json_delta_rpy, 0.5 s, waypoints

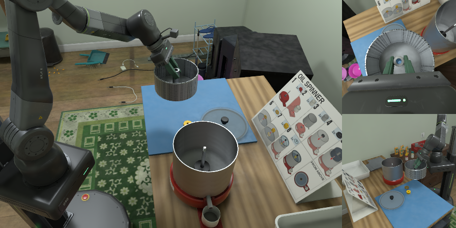R 416 423 1117, 55 5 -83, 9 -100 0, 26. Base. Camera 649 -356 1688, -22 68 -70, 95 31 -1

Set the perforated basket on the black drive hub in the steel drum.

{"arm": {"position": {"x": 97.1, "y": -138.8, "z": 40.8}, "rotation": {"roll": 0.1, "pitch": -0.4, "yaw": -13.3}, "grip": 0.00}, "base": {"forward": -0.1, "left": 0.0, "turn_left": 0.0}}
